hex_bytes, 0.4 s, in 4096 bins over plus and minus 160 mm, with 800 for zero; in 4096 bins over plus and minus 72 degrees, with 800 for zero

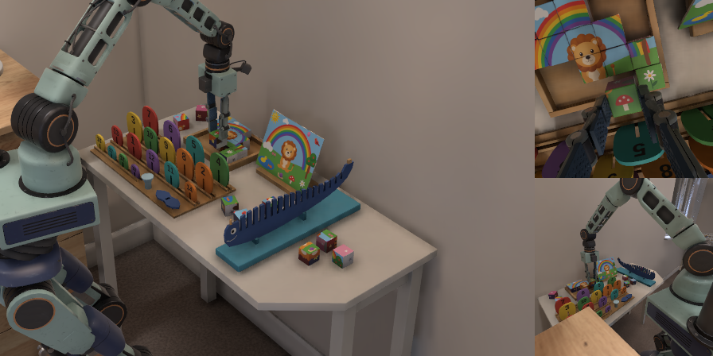R -119 1210 2065, -1 100 0, 63 0 -77, 35. Base. Camera 1312, 1 55 83, 100 -1 0

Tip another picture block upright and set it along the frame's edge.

8147FA8698007FF7EFD19800800800
